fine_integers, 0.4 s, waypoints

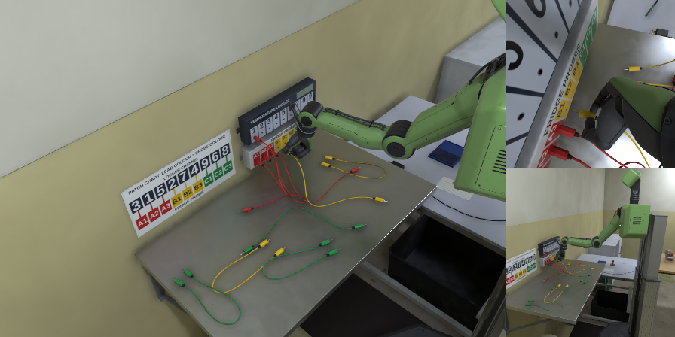R 671 -231 72, 57 42 -71, -25 -74 -63, 2, tips 18 35 106, 18 57 108, 6 45 62, -10 44 55. Base. Camera 133 830 1030, 41 -64 -65, -87 -48 -8
67126,-23096,7171,-23976,5755,-6517,151,1814,3486,10621,1837,5734,10787,633,4540,6190,-1034,4388,5548,0,0,0

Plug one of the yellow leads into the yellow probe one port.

68277,-23320,7071,-23980,5794,-6410,0,1933,4548,10090,2041,4646,10179,629,4538,6200,-1033,4385,5559,0,0,1
